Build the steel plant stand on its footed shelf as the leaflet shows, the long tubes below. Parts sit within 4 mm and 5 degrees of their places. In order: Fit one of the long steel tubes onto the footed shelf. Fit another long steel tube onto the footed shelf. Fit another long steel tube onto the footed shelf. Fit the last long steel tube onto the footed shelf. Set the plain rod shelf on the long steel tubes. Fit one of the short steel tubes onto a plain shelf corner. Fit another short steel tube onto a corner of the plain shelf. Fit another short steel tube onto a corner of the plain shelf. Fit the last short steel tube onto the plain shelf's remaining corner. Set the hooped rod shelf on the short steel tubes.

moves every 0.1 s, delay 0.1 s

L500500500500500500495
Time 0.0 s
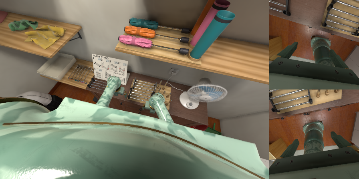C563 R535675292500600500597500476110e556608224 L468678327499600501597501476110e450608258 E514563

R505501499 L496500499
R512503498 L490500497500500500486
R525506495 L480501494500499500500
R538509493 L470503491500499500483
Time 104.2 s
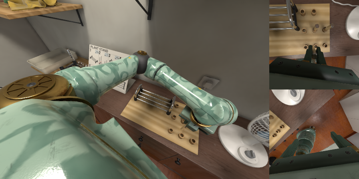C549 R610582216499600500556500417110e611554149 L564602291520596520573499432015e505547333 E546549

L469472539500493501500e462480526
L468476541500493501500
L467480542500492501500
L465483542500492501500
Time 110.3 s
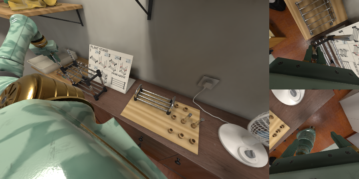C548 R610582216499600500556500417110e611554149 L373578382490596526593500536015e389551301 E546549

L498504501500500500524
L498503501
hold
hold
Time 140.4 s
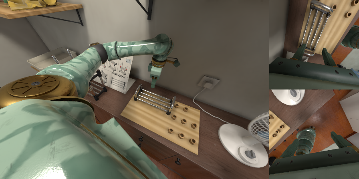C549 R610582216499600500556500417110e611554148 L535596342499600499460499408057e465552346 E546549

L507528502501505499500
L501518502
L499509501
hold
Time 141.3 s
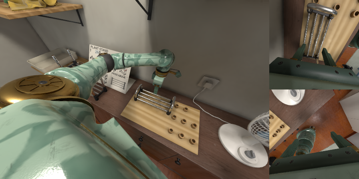C549 R610582216499600500556500417110e611554149 L538607343500600500454500411057e466559345 E546549

L499524500
L498533501
L498537500
L499535500
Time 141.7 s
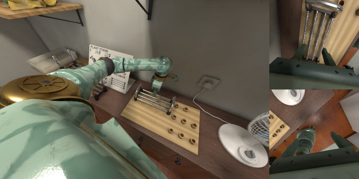C549 R610582216499600500556500417110e611554149 L538617343500600500453500412057e466564343 E546549

L499527500
L499518500
L500508500
L500502500500501500500
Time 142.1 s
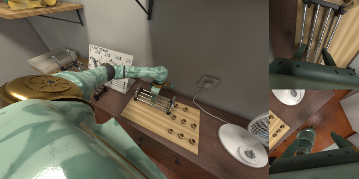C549 R610582216499600500556500417110e612554149 L538630343500600500453500412057e466570340 E546549

hold
hold
L500503499
L500509499501499499500
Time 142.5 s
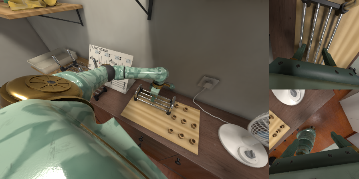C549 R610582216499600500556500417110e611554149 L538630343500600500452500412057e466570340 E546549

L499514500
L499516500
L500514500
L500511499
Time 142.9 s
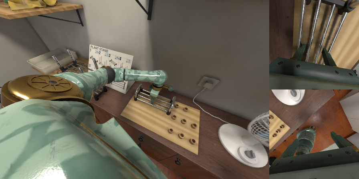C549 R610582216499600500556500417110e612554149 L538636343501600501453501412057e466573338 E546549

L499506499
L499502500
hold
L500500500500500500460
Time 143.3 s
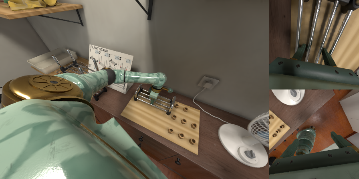C549 R610582216499600500556500417110e612554149 L538638343501600501453501412057e466574338 E546549

L500499500500500500460
L500499500500500500460
L500499500500500500490
L500499499500500500490
L500499499500500500490
hold
L500499500
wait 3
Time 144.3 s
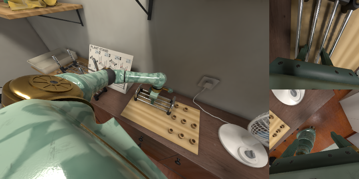C549 R610582216499600500556500417110e611554149 L538639343501600501453501412042e466574338 E546549

hold
L500491500
L499482500
L497468500
L493457500501500502500
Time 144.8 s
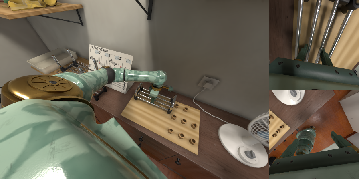C549 R610582216499600500556500417110e611554148 L537631343501600501453501412042e465571340 E546549

L486451501501500503500
L480450502501501504500
L475451503502501504500
L471453504502500505500
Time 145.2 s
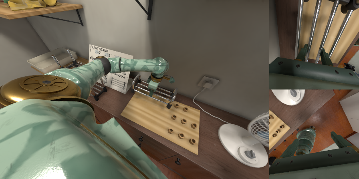C549 R610582216499600500556500417110e611554148 L531613344497600503453501412042e461562344 E546549

L467455504502500505500
L463458506502500505500
L460461507502500505500
L458464508501500504500
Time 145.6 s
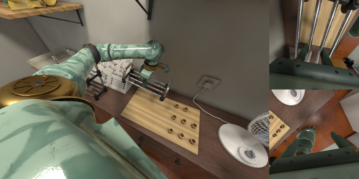C549 R610582216499600500556500417110e611554149 L514593347490599507452502412042e448546347 E546549

L456468509501500504500
L453471510501500503500
L452473511501500503500
L451475511501500503500
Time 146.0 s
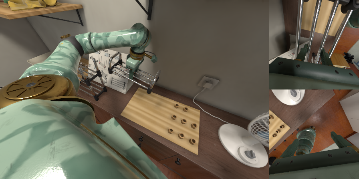C549 R610582216499600500556500417110e611554148 L497582350486599509452501412042e436539344 E546549

L450478512
L450479512500500502500
L450480512
L449481513501500501500
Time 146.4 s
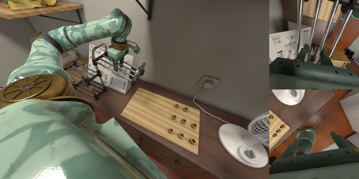C549 R610582216499600500556500417110e612554148 L474572356484598510452500413042e414534334 E546549

L449482514
L449482514
L450481513
L451480513e478490474
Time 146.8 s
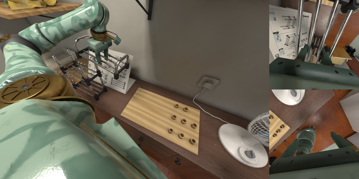C549 R610582216499600500556500417110e612554148 L453564362483598510451501413042e402532322 E546549

L452477514500500500500e481484475
L453475513499500498500e484485477
L453476511498500495500e486485477
L454480509496500493500e488485478
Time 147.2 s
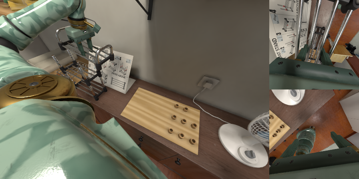C549 R610582216499600500556500417110e612554148 L435556367486599508451500413042e396528315 E546549

L460492506495500491500e491488481
L468504503495499491500e492493483
L479512501497499494500e494498488
L490514500e496502493
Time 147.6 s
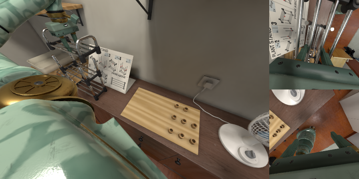C549 R610582216499600500556500417110e612554148 L418556369500600500451500413042e391523306 E546549

L497509500
hold
hold
hold
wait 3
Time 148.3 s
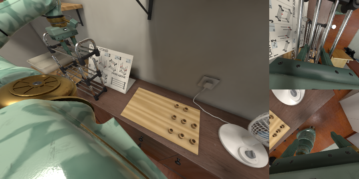C549 R610582216499600500556500417110e612554148 L418558369500600500451500413042e391523305 E546549

L491500504
L482501509
L479503511500500499500
L481504510
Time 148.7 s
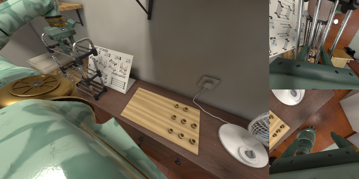C549 R610582216499600500556500417110e612554148 L413559372500600500451500413042e391524306 E546549

L487506507
L493507504
L497508501
L499507500500501500500
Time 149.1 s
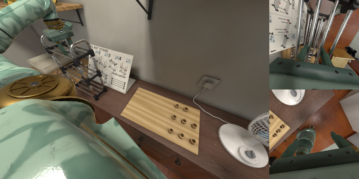C549 R610582216499600500556500417110e612554148 L408563375501600500451500413042e391526307 E546549

L500504499
hold
hold
hold
hold
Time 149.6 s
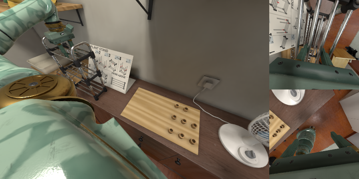C549 R610582216499600500556500417110e612554148 L408564375501600500450500413042e391527306 E546549

L499499500
L500501500
L500503500
L500504499
L500504499
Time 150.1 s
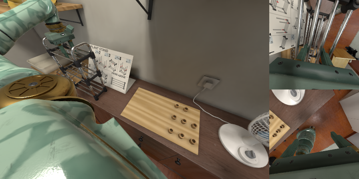C549 R610582216499600500556500417110e612554148 L408565375501600500450500413042e391527306 E546549

L500504499
L500504499
L500504500
L500504500e499506499
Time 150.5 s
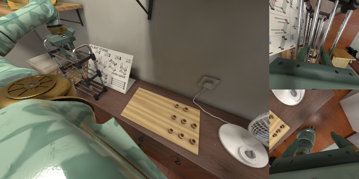C549 R610582216499600500556500417110e612554148 L408568375501600500450500413042e390528306 E546549

L500504499
L500505499
L500505500
L500504500
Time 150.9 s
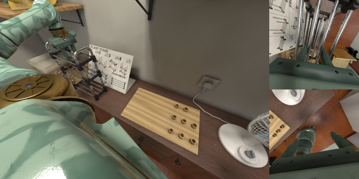C549 R610582216499600500556500417110e612554149 L408571375501600500450500413042e390530306 E546549

L500504499
L500499500
hold
hold
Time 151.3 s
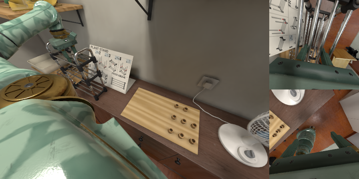C549 R610582216499600500556500417110e612554149 L408571375500600500450500413042e390530306 E546549

L500499499
hold
hold
L500497500500500500514
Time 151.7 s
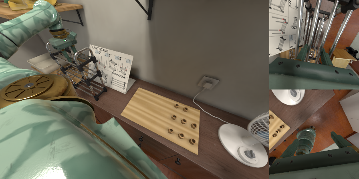C549 R610582216499600500556500417110e612554149 L408571375500600500450500413042e390530306 E546549

hold
hold
hold
hold
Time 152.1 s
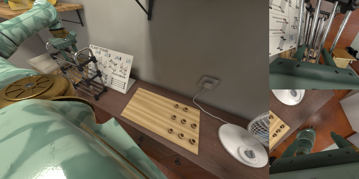C549 R610582216499600500556500417110e612554149 L408571375500600500450500413056e390530306 E546549

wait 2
L500491499
L500481499
L498470498
L494463496
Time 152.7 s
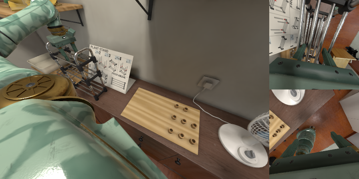C549 R610582216499600500556500417110e612554149 L408565375500600500450500413056e391527307 E546549

L482466489
L469475481
L459486475
L454494472e489490467
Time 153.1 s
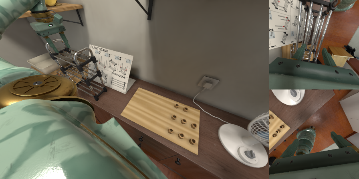C549 R610582216499600500556500417110e611554149 L400553370500600500450500413056e390522303 E546549

L454498472e491492468
L458499474e493499474
L469500481e495504483
L479500487
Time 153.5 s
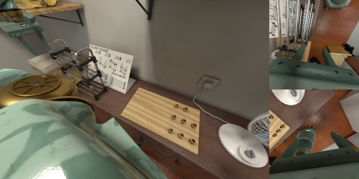C549 R610582216499600500556500417110e612554149 L380552358501600500450500413056e385520289 E546549

L490500494
L497500498
hold
hold
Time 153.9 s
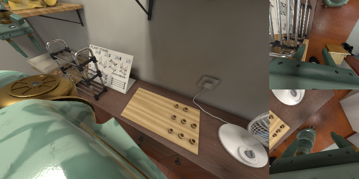C549 R610582216499600500556500417110e612554149 L376552355501600500450500413056e385521288 E546549

L500499500501500500500
hold
hold
hold
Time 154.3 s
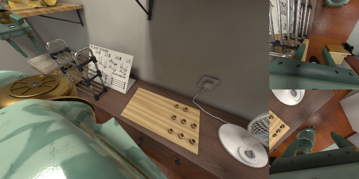C549 R610582216499600500556500417110e612554149 L376552355500600501450501413056e385521287 E546549

hold
hold
hold
hold
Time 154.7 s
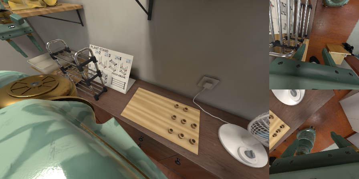C549 R610582216499600500556500417110e612554149 L376552355501600501450501413056e385521287 E546549

hold
hold
hold
hold
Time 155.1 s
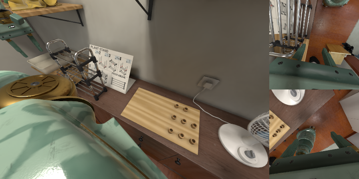C549 R610582216499600500556500417110e612554149 L376552355501600501450501413056e385521287 E546549

done
